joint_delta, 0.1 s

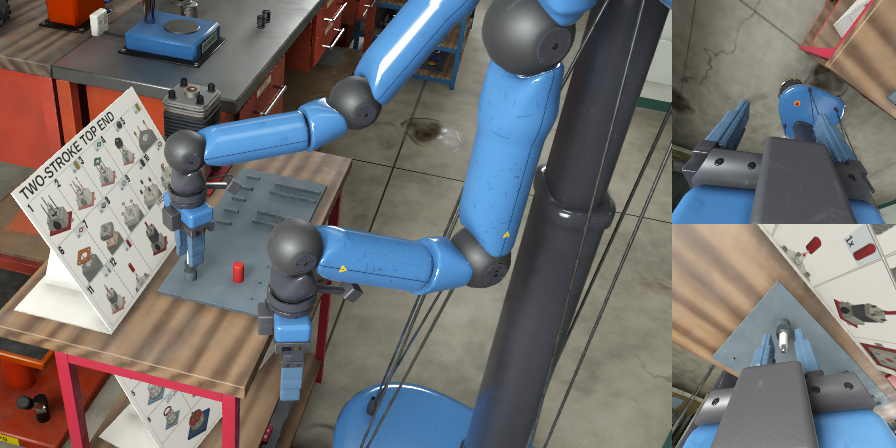R joints -25 31 56 0 -87 -18, 561 13 868, 0 0 -100, 69 -72 0, 31. L joints 26 -7 120 0 -113 -16, 347 347 940, 0 0 -100, 17 -99 0, 94. Torso joints 775. Base. Camera 309 1145 1775, -1 -81 -58, -100 -4 8

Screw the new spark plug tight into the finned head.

R500507462500531455500 B500500500
